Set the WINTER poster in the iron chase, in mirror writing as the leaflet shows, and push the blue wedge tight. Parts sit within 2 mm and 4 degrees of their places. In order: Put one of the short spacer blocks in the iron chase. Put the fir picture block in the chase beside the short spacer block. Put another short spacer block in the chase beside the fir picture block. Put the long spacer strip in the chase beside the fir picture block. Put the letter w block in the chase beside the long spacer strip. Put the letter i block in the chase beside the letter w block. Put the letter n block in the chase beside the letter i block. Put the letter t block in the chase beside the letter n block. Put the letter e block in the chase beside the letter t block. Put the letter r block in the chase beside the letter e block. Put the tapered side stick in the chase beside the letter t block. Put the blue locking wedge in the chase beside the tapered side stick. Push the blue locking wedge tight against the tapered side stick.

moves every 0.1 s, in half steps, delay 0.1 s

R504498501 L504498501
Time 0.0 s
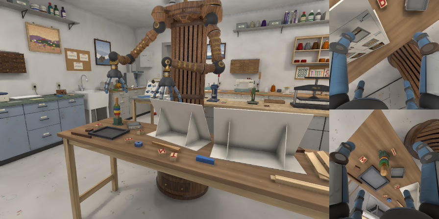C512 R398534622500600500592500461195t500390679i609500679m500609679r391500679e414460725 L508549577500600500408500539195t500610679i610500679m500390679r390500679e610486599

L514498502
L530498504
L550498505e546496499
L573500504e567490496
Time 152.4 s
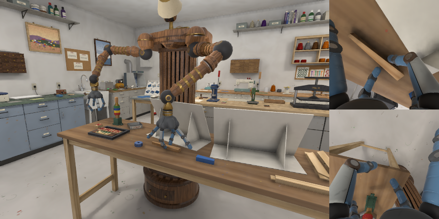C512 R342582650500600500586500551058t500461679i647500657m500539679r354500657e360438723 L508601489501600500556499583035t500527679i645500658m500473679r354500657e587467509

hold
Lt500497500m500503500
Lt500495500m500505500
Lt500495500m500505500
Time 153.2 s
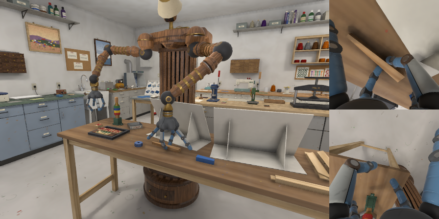C512 R342582651500600500586500551058t500461679i647500657m500539679r354500657e360438723 L508603489501600500556500583021t500520679i645500658m500479680r354500657e587467509

Lt500496498i497500502m500505497r505500505
Li499500500m500504499r507500506
Li502500499r507500505
Lm500505498r503500502
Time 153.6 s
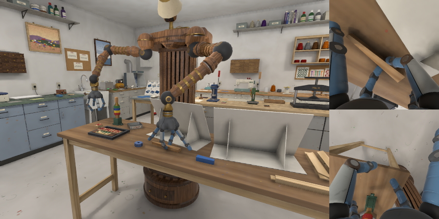C512 R343582651500600500586500551058t500461679i647500657m500539679r354500657e360438723 L508603489501600500556500583020t500520679i638500665m500480679r357500660e587467509

Lr504500502
hold
L502496500i499500501r502500502
L502476500
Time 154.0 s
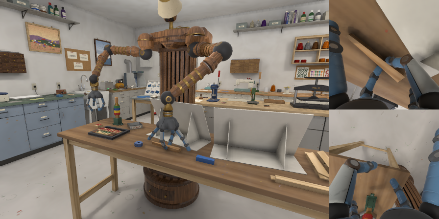C512 R343582651500600500586500551058t500461679i647500657m500539679r354500657e360438723 L508603489501600500556500583020t500519679i640500663m500480679r363500665e587467509

L499454504500504502500e503468497
L486434513500514500500i500500499r501500501e493454494
L468428527500528500500e479452493
L440450551500552500500e455468491
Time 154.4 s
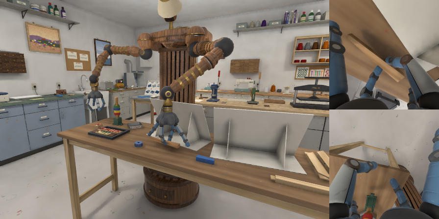C512 R343581651500600500586500551058t500461679i647500657m500539679r354500657e360437723 L507594490500600500560500580020t500519679i639500664m500480679r364500666e588460508

L415478567500574500500e420492490
L402496576500582498500e403502492
L399498580500584500500e396502496
L403500583500584500500e394510502
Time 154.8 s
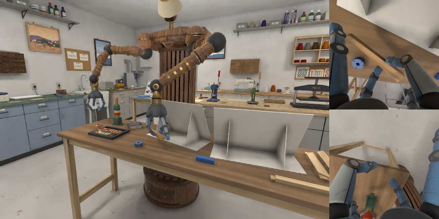C512 R343581651500600500586500551058t500461679i647500657m500539679r354500657e360437723 L492587501500600499588500548020t500519679i634500667m500480679r365500666e573455506

L404496579500582500500e399510507
L403498581500582500500e391510514
L401498580500584502500e390510519
L399498580500584502500e395512525
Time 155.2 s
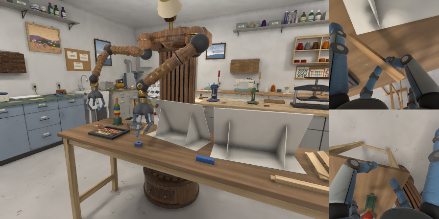C512 R343582651500600500586500551058t500461679i647500657m500539679r354500657e360437723 L466588521500600499597499477020t500519679i634500667m500480679r365500666e550457507

L400496578500584500500e395512531
L402496578500584500500e396514537
L401498580500582502500e400516543
L401498580500582502500e398520551
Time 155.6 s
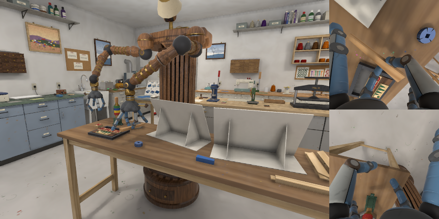C512 R342582651500600500586500551058t500461679i647500657m500539679r354500657e360437723 L443587538500600499563499422020t500519679i634500667m500480679r365500666e527459513

L403498581500584502500e399520557
L402496578500584502500e406520561
L402496576500582502500e411526566
L411498572500576502500e421524567
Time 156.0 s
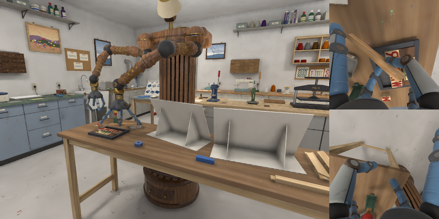C512 R342582651500600500586500551058t500461679i647500657m500539679r354500657e360437723 L420587555500600500503500400020t500519679i634500667m500480679r365500666e505463525

L424500563500568502500e430522565
L451506539500550500500e448522551
L479514519499530498500
L495510505498514500500
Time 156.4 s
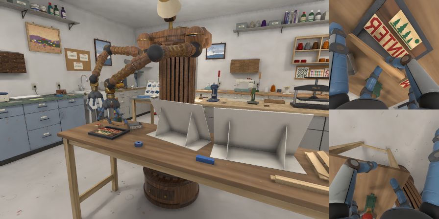C512 R342582651500600500586500551058t500461679i647500657m500539679r354500657e360437723 L403588568501600500454501411020t500519679i634500667m500480679r365500666e490467538

hold
hold
hold
L504512501496500509500
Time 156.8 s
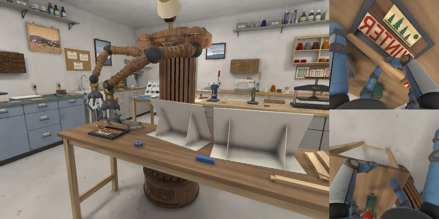C512 R343582650500600500586500551058t500461679i647500657m500539679r354500657e360437723 L402590568502600499448500414020t500519679i634500667m500480679r365500666e488469540

L504526501492500515500
L508532502490500516500
L508528502492500516500
L508518500495500511500t500497499r500500499
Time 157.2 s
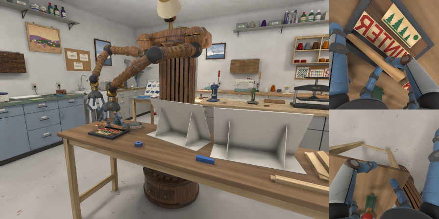C512 R342582651500600500586500551058t500461679i647500657m500539679r354500657e360437723 L402595568493600494449492415020t500519679i634500667m500480679r365500666e489470539

L511504497i506500495
L511500497r499500499
L511502497
L506504500497500497500e488500514
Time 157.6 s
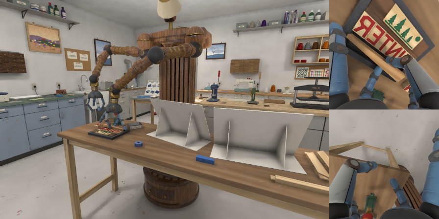C512 R342582651500600500586500551058t500461679i647500657m500539679r354500657e360437723 L403597568489599492449487415020t500519679i635500667m500480679r365500666e491470537

L504506501496500493500
L501508502496500491500
L501510502496500491500t500499499i504500497m501504498
Lt500501500i502500499m500502499
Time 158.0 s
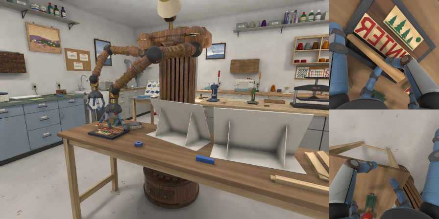C512 R343582651500600500586500551058t500461679i647500657m500539679r354500657e360437723 L404598568492599489449487415019t500518678i635500667m500479680r364500665e489469540

Lt500502501i501500500m500501499
Lt500504502i499500501m500501499
Lt500506502m500500499
Lt500507502m500500499
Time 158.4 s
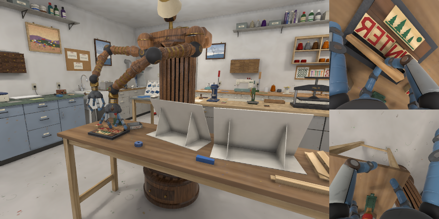C512 R343582651500600500586500551058t500461679i647500657m500539679r354500657e360437723 L404598568494599488448487415020t500516677i637500666m500476680r364500665e487470541

Lt500511503i502500499m500496499r498500499
Lt500513503i506500495m500496499r494500496
Lt500513504i508500494m500497500r493500494
Lt500512504i505500495r494500495
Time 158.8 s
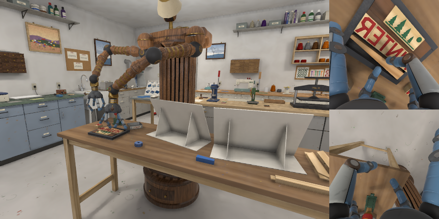C512 R343582651500600500586500551058t500461679i647500657m500539679r354500657e360437723 L404598568494599488448487415028t500521677i637500665m500474679r361500663e487470541

L502504499t500513504i505500495m500496500r496500497
L495494495500492502500t500520503i505500496m500489500
L490486491497486505500t500523502m500486500
L488488497494490507500t500511500m500491500
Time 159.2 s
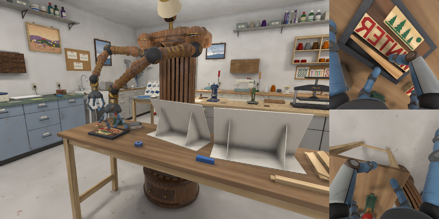C512 R343582651500600500586500551058t500461679i647500657m500539679r354500657e360437723 L403598568494599488449487415039t500531679i642500660m500472679r356500660e487470541

L491496502492496506500t500497499
L493502496t500492499
L493504486498500501500t500493499
L497504481e494504507
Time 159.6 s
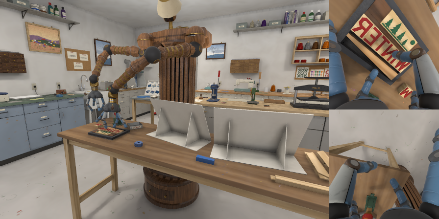C512 R342582651500600500586500551058t500461679i647500657m500539679r354500657e360437723 L400597566491598483455481413063t500544679i646500658m500461679r354500658e486469542

L500504484
L501502488
L502500492
L506496501
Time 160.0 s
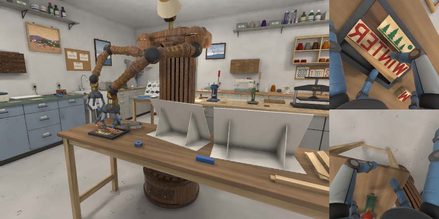C512 R342582651500600500586500551058t500461679i647500657m500539679r354500657e360437723 L399598562491598483455480413059t500539679i646500658m500461679r354500658e486469542

L508494508m500501500
L508494508
hold
hold
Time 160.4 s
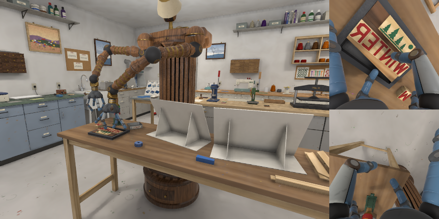C512 R342582651500600500586500551058t500461679i647500657m500539679r354500657e360437723 L400597563491598482455480413059t500539679i646500658m500461679r354500658e486469542

L502498500
L502494500
L502476500507500496500
L501456494515496491500t500498500m500503500
L511452466512480495500t500492500m500508500
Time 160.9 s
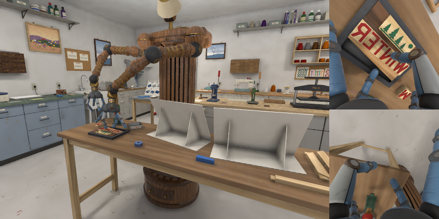C512 R342582651500600500586500551058t500461679i647500657m500539679r354500657e360437723 L400597563491598483455481413058t500539679i646500658m500461679r354500658e487468541

L524460436507462498500t500499499m500502499e526482470
L541478411504448499500t500498499i498500502m500503499r504500503e538486462
L559492399502442499500t500497500i500500499m500504500r499500500e546494458
L580496405502442499500t500497501m500503501e560494449
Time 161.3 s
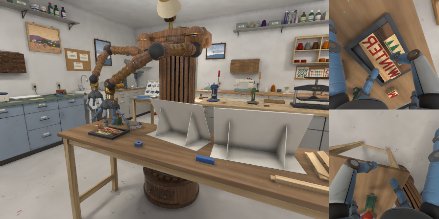C512 R342582651500600500586500551058t500461679i647500657m500539679r354500657e360437723 L405588551497599490479489403050t500535678i645500658m500465678r355500658e494464534

L597496419502444500500t500497501m500504501e572490444
L606496426502444500500t500499500i503500497m500501500e578490445
L609498429502444500500t500498499i503500498m500504498r503500503e581488450
L608498431502444499500t500498500i505500495m500502500r499500500e584490455
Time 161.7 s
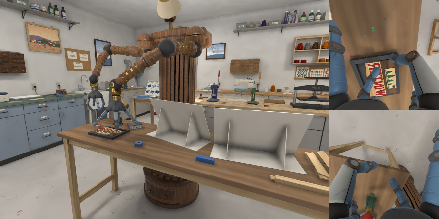C512 R342582650500600500586500551058t500461679i647500657m500539679r354500657e360437723 L425587532501600491523491403043t500532679i641500662m500469679r354500657e511460521

L606498430502444499500t500498499i504500497m500503499r501500501e582492461
L607498428502444500500t500499500i499500500r502500502e590492463
L607496428502444500500t500499500i502500499m500500501r500500499e593490468
L608498431502444500500i500500501m500501500r499500499e591492474
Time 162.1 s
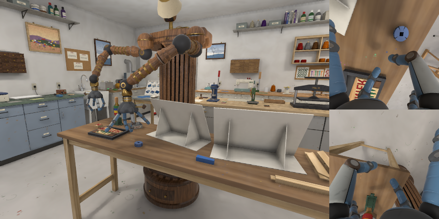C512 R343582651500600500586500551058t500461679i647500657m500539679r354500657e360437723 L446587518504600493558492419038t500529678i645500659m500472678r356500659e532457511

L608496431502444500500t500499500i498500502r500500499e594490479
L608498431502444500500i501500499m500499500r497500497e595498483
L608498431502444500500r495500496e592494488
L608498431502444500500t500500501r492500493e586492493
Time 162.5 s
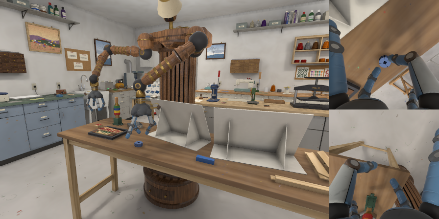C512 R343582651500600500586500551058t500461679i647500657m500539679r354500657e360438723 L473587501505600497590494456036t500529678i642500662m500472678r360500663e554454506

L607496428501444502500i505500496r495500496e587494497
L608498431501444502500e589500500
L608498431500444502500i502500498e583500505
L608498431500444502500e579504508
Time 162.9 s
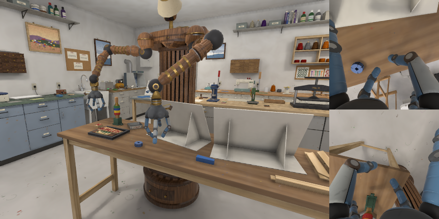C512 R342581651500600500586500551058t500461679i647500657m500539679r354500657e360437723 L494586488504600500600496493038t500529679i645500659m500471679r354500658e575452506

L607494428500444502500e574500510
L608500431500446502500e579514516
L608498431498446501500e585532522
L608498431498444501500e573532521
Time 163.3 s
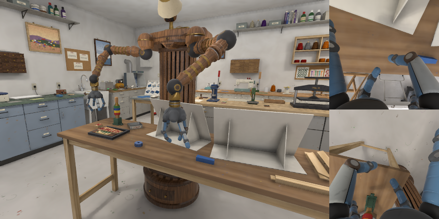C512 R343582651500600500586500551058t500461679i647500657m500539679r354500657e360438723 L517586473502600501593498536038t500529679i646500658m500471679r354500658e594453509

L608500433498444501500e555516518
L598498438498448501500e542512515
L586498446498456501500e532512512
L564500460498468501500e519512507
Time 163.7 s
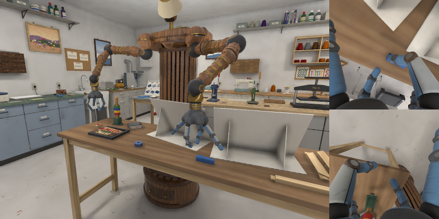C512 R343581651500600500586500551058t500461679i647500657m500539679r354500657e360437723 L543586456500600500566499575038t500529679i646500658m500471679r354500658e608457514

L542498473498480500500e507504504
L522496487498490500500
hold
hold
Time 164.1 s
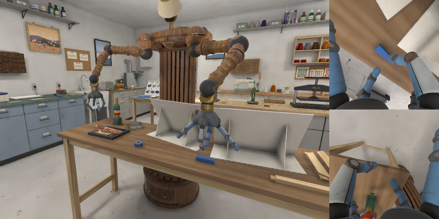C512 R343581651500600500586500551058t500461679i647500657m500539679r354500657e360437723 L554586449500600500552500586038t500529679i646500658m500471679r354500658e612458515

hold
hold
hold
L501520502t500499499m500501500
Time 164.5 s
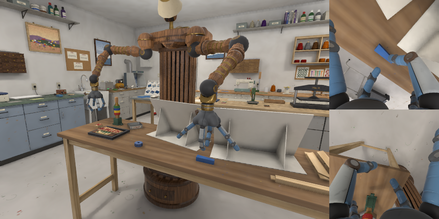C512 R343582651500600500586500551058t500461679i647500657m500539679r354500657e360438723 L554586449500600499552501585038t500529679i646500658m500471679r354500658e612458515

L503544505
L502554507502498499500t500499500
L503552505e478538497
L501546504e480532497
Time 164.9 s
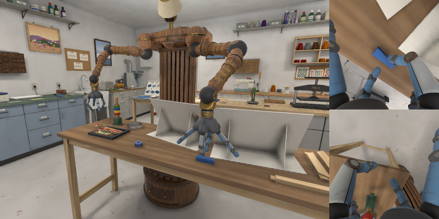C512 R343581651500600500586500551058t500461679i647500657m500539679r354500657e360438723 L554595450500600501551499586036t500528679i646500658m500472679r354500658e610464515

L501536502e485526500
L501520502
hold
hold
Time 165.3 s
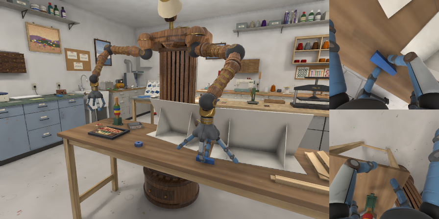C512 R343581651500600500586500551058t500461679i647500657m500539679r354500657e360437723 L554602450500600501551499586036t500527679i646500658m500472679r354500658e608469515

Lt500497500m500502500
Lt500495500m500508500
Lt500495500m500510500
Lt500495500m500505500
Lm500502500
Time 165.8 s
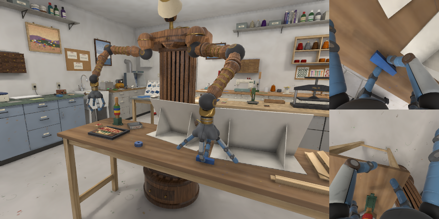C512 R343582651500600500586500551058t500461679i647500657m500539679r354500657e360438723 L554602450501600500551499586026t500523679i646500658m500478679r354500658e608469515

Lt500497498i497500502m500503498r502500502
Lt500498498i495500505r504500503
Lt500497499i493500506m500506498r504500504
Li494500505m500505498r504500503
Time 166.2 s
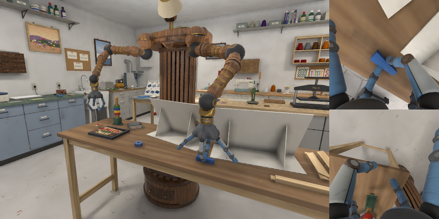C512 R343582651500600500586500551058t500461679i647500657m500539679r354500657e360438723 L554602450501600500551499586022t500521679i643500660m500479679r356500660e608469515

Lt500497499r505500504
Li497500502m500504498
Li498500502r504500503
hold
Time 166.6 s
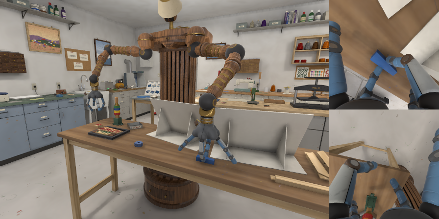C512 R343582651500600500586500551058t500461679i647500657m500539679r354500657e360438723 L554602450501600500551499586021t500521679i637500665m500480679r362500664e608469515

hold
L500500502i503500498r501500501
hold
hold
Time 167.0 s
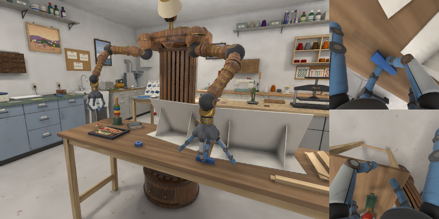C512 R343582651500600500586500551058t500461679i647500657m500539679r354500657e360438723 L554602450501600500551499586021t500521679i637500666m500480679r364500666e608469515

hold
L502476500
L497452503500502500500
L478434513500514500500
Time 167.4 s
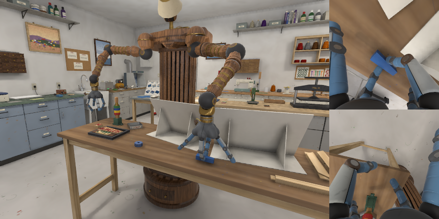C512 R343582650500600500586500551058t500461679i647500657m500539679r354500657e360438723 L553598450501600500551499586021t500521679i638500665m500480679r364500666e608468515

L453434529500528502500e492452490
L423456542500544500500e472464487
L397484556500558500500e451490481
L385498562500564500500e434500477
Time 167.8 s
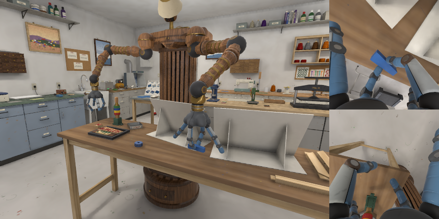C512 R343581651500600500586500551058t500461679i647500657m500539679r354500657e360438723 L540587457500600500572500569021t500521679i638500665m500480679r364500666e608458514

L388498560500564500500e429502478
L387498562502562500500e426506481
L389498563502562500500e425508485
L391498563500562500500e417512485
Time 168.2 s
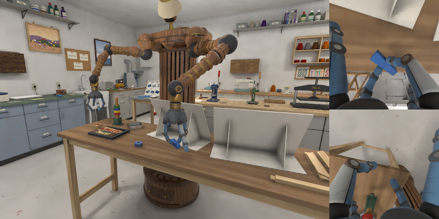C512 R342581650500600500586500551058t500461679i647500657m500539679r354500657e360438723 L514587470501600500596500527021t500521679i638500665m500480679r364500666e594458509

L392500567500562500500e416510489
L394500570500564502500e418510491
L395496570500564502500e417510495
L399500580500564500500e411512500
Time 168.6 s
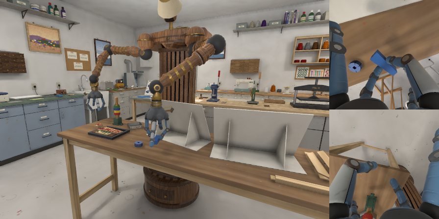C512 R342582651500600500586500551058t500461679i647500657m500539679r354500657e360438723 L490588485500600499597499478021t500521679i638500665m500480679r364500666e576458506

L403496583500564500500e408506504
L407500588500564502500e410510506
L411500591500564502500e415510509
L415496592500564502500e416512514
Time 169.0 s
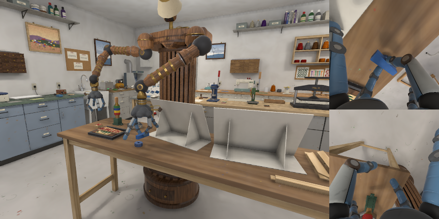C512 R342582651500600500586500551058t500461679i647500657m500539679r354500657e360438723 L467588503500600499575499433021t500521679i638500665m500480679r364500666e557460506

L418496597500564500500e411508519
L423498600500562500500e410510522
L424498603500562500500e411510527
L426498603500562502500e412510531
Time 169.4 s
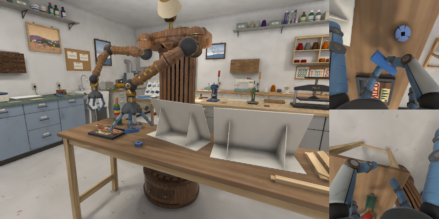C512 R342582651500600500586500551058t500461679i647500657m500539679r354500657e360438723 L448587524500600499534499406021t500521679i638500665m500480679r364500666e538461510

L426498603500562502500e410514537
L428498604500564500500e409514543
L428498604502562500500e410514547
L432498596501556502500e420516548
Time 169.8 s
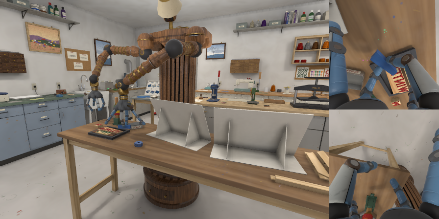C512 R343582651500600500586500551058t500461679i647500657m500539679r354500657e360437723 L431588547500600499485499401021t500521679i638500665m500480679r364500666e518463517

L442500582500550502500e430516546
L462504559498538501500e449512537
L479508534498526501500e462510528
L492506515500512502500e482508514
